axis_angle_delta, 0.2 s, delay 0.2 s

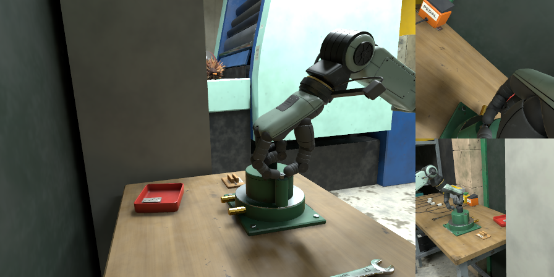R 689 153 915, 0 -10 -99, 100 0 0, 0, tips 22 42 128, 24 69 130, 8 53 78, -14 51 69. Camera 896 643 1110, -14 -97 -21, -99 15 -5

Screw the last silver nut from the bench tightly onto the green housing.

position: 0.0 -0.1 -0.1; rotation: -0.16 0.10 -0.98 1.5; gripper: 0.0; thumb: 0.0 -0.1 0.0; index: 0.0 0.1 0.0; middle: 0.0 0.0 0.1; ring: 0.0 0.0 0.1
